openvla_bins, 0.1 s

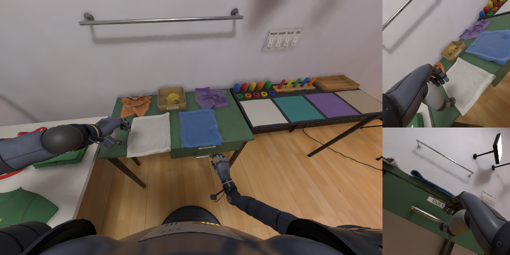R 128 193 771, -33 -34 88, -8 -92 -38, 28, tips 15 25 125, 21 68 125, 4 68 126, -13 69 122, -27 71 109. L -281 33 538, 3 47 88, -17 87 -46, 45, tips 15 -17 124, 21 -76 125, 4 -77 125, -12 -76 121, -28 -79 109. Base. Head 0 52. Camera 1457, 0 -62 -79

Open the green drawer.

127 127 131 128 128 128 74 128 128 128 128 128 128 128 128 128 128 128 128 128 128 128 128 128 128 128 128 128 119 128 128 128 128 128 128 128 128 128 128 128 128 128 128 128 128 128 128 128 128
